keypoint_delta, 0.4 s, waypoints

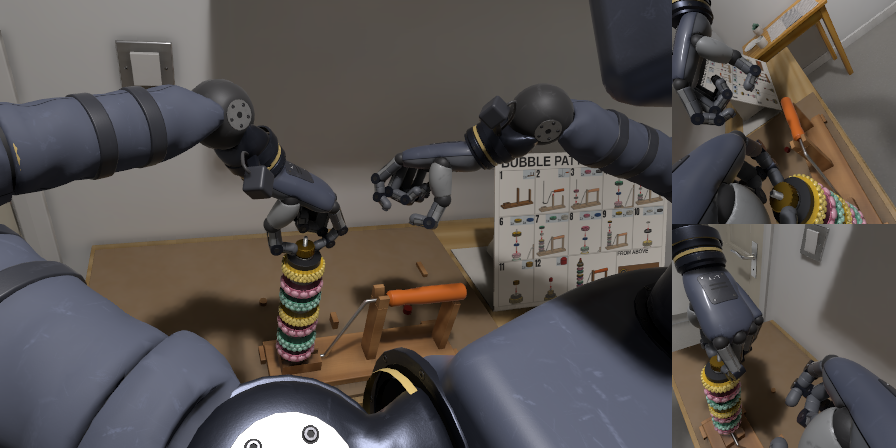R 128 385 561, -30 89 -34, -76 0 65, 18, tips 17 23 107, 17 70 108, 6 43 74, -10 41 65, -21 39 60. L 5 424 520, 0 100 -1, -94 0 -35, 11, tips 18 -29 107, 18 -64 108, 7 -44 63, -10 -41 57, -22 -41 52. Base. Camera 670, 7 58 81, 99 -11 0

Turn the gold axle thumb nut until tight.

R500500500504500497497500503m500500500r500500500l500500500 L500501499510500507491500493t500488495i503513493m500500500r500498499l500499499 B500500500
